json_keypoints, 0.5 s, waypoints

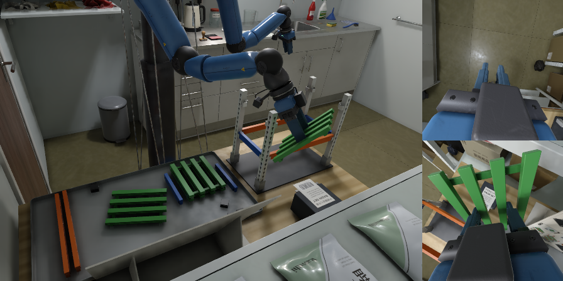R 761 -129 294, 58 16 -80, 36 -93 7, 58. L 192 690 244, 10 38 -92, 95 -31 -3, 22. Base. Camera 1064 -825 730, -57 60 -56, 70 71 5
{"right": {"points": [691.8, -148.5, 390.5, 746.9, -92.7, 291.7, 775.1, -164.9, 297.2]}, "left": {"points": [180.3, 644.8, 354.8, 211.9, 683.3, 243.7, 172.5, 696.3, 244.7]}, "base": [0.0, 0.0, 0.000]}

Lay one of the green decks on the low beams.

{"right": {"points": [673.6, -44.8, 357.2, 693.1, 17.4, 250.9, 697.7, -48.6, 234.9]}, "left": {"points": [179.9, 644.8, 354.6, 211.6, 683.3, 243.5, 172.2, 696.4, 244.5]}, "base": [-0.3, -0.2, -0.001]}
